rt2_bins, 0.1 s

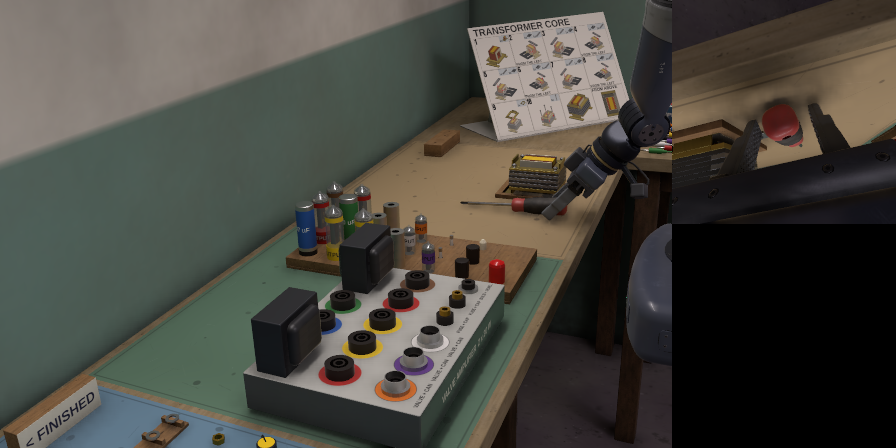R 354 -334 816, 65 0 -76, -2 100 -1, 54. Base. Camera 98 1006 1329, 44 -82 -37, -89 -45 -7

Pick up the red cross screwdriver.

0 128 128 128 128 128 128 133 128 128 128
